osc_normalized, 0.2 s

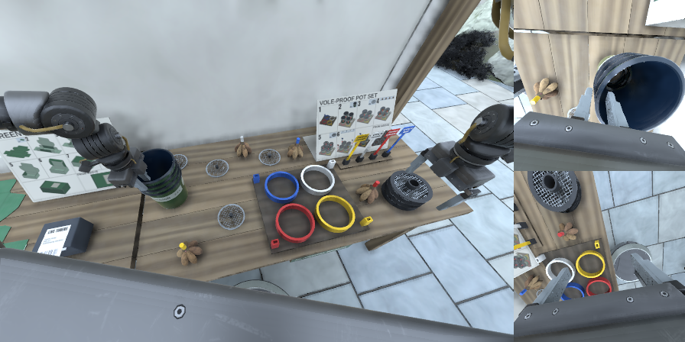R 462 -409 315, 0 0 -100, -94 -34 0, 110. L 407 428 233, 10 2 -100, 98 17 10, 26. Base. Camera 124 11 751, 60 9 -80, 14 -99 0

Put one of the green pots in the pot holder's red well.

[0.000, 0.000, 0.000, 0.000, 0.000, 0.000, -1.00, -0.001, 0.001, -0.030, 0.000, 0.000, 0.000, 0.53, 0.000, 0.000, 0.000]
